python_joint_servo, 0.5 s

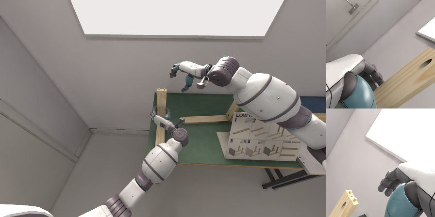R joints 61 49 -50 120 49 -49 25, 682 -63 1177, 36 30 -88, 68 56 47, 79, tips 22 8 154, 33 108 155, 9 107 155. L joints 20 2 -41 95 -73 -82 161, 681 35 952, 99 2 -15, 2 -100 -1, 54, tips 22 -21 153, 34 -95 155, 9 -95 155. Torso joints 557. Base. Head 2 46. Camera 124 3 1539, 70 3 -72, 4 -100 0
right.servo_j([1.071, 0.851, -0.868, 2.088, 0.851, -0.847, 0.445])
right.gripper.move(0.079)
right.move_thumb(0.022, 0.008, 0.154)
right.move_index(0.033, 0.108, 0.155)
right.move_middle(0.009, 0.107, 0.155)
left.servo_j([0.356, 0.035, -0.712, 1.664, -1.269, -1.430, 2.807])
left.gripper.move(0.054)
left.move_thumb(0.022, -0.021, 0.153)
left.move_index(0.034, -0.095, 0.155)
left.move_middle(0.009, -0.095, 0.155)
torso.move(0.557)
base.move(0.000, 0.000, 0.000)
head.move(0.036, 0.802)

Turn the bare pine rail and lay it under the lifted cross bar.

right.move_thumb(0.022, 0.008, 0.153)
left.servo_j([0.352, 0.035, -0.713, 1.656, -1.273, -1.428, 2.818])
left.gripper.move(0.039)
left.move_thumb(0.024, -0.052, 0.146)
left.move_index(0.033, -0.078, 0.152)
left.move_middle(0.008, -0.079, 0.151)
